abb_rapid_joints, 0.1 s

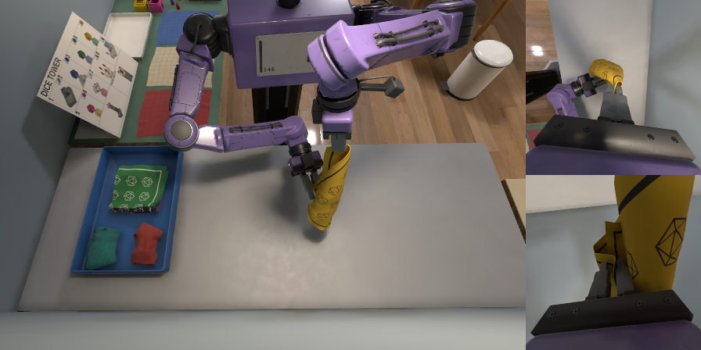R joints 73 22 74 117 -45 103 -111, 505 42 983, 96 21 -21, -21 98 0, 16. L joints 126 13 87 74 53 143 78, 498 48 1257, 15 21 -97, 95 -29 9, 2. Torso joints 779. Base. Camera 783 -132 1757, -42 3 -91, 9 100 -1
T_ROB_R: MoveAbsJ [73.1,21.6,74.4,116.9,-45.3,103.3,-111.4], vmax, fine, tool0;
T_ROB_R: g_MoveTo 15.6;
T_ROB_L: MoveAbsJ [126.1,13.0,86.7,74.3,52.8,143.0,77.7], vmax, fine, tool0;
T_ROB_L: g_MoveTo 1.9;
Set_torso [778.8];
Set_base [0.0,0.0,0.0];

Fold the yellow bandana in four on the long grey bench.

T_ROB_L: g_MoveTo 0.3;
Set_base [-0.2,0.0,0.0];
